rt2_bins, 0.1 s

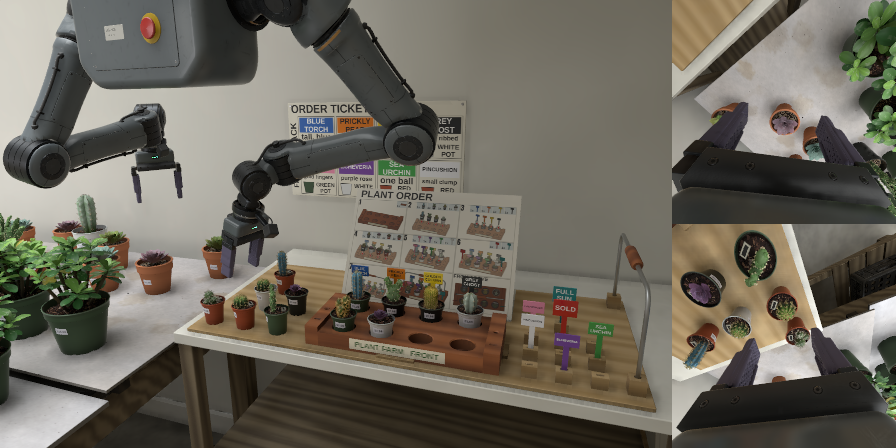R 120 -12 162, 2 27 -96, -100 9 0, 72. L 213 346 272, 0 0 -100, -82 58 0, 94. Base. Camera -712 -786 567, 82 51 -27, 52 -85 -3

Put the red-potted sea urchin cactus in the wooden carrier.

0 128 128 120 128 128 128 61 128 128 128 128 128 128 0 128 128 128
